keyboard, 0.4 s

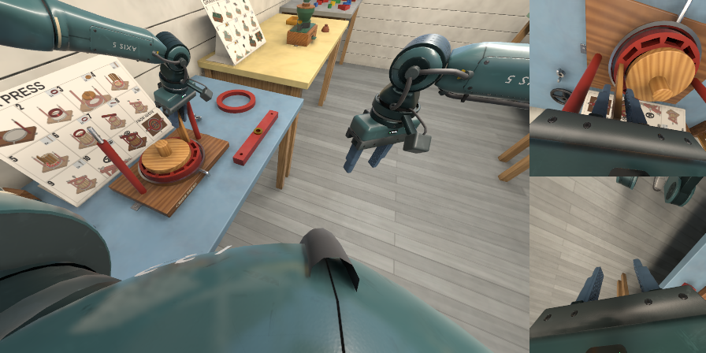R 219 321 300, -1 100 0, -97 -1 -26, 54. L -269 360 522, -28 95 13, -41 0 -91, 26. Base. Head 14 51. Camera 1219, 0 77 63, 100 0 0

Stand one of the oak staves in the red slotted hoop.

L> a2 r50 s1
